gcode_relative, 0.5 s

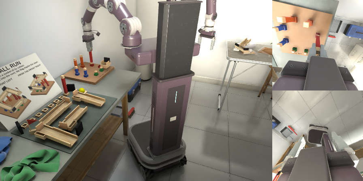R 89 -435 220, 0 0 -100, -93 -36 0, 94. L 523 371 170, 0 1 -100, 71 -70 0, 15. Base. Camera -1008 606 690, 79 -33 -52, -39 -92 0

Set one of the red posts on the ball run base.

T2 G91 G1 X-0.4 Y0.0 Z-12.5 A0.0 B0.0 C0.0 S0.3
